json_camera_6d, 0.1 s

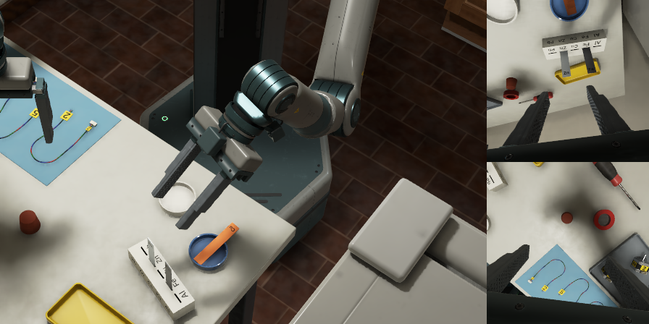R -398 -47 1366, -5 59 81, -100 0 -6, 128. L -117 74 1342, -61 73 30, 58 67 -46, 63. Camera 1309, 5 -59 -81
{"right": {"position": [-0.398, -0.047, 1.366], "rotation": [0.036, 0.810, -0.585, -0.998, 0.002, -0.059], "gripper": 0.128}, "left": {"position": [-0.117, 0.074, 1.342], "rotation": [0.538, 0.108, 0.836, 0.580, 0.672, -0.460], "gripper": 0.063}}

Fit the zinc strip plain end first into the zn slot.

{"right": {"position": [-0.398, -0.047, 1.366], "rotation": [0.036, 0.810, -0.586, -0.998, 0.001, -0.060], "gripper": 0.128}, "left": {"position": [-0.113, 0.066, 1.336], "rotation": [0.540, 0.105, 0.835, 0.581, 0.672, -0.460], "gripper": 0.063}}
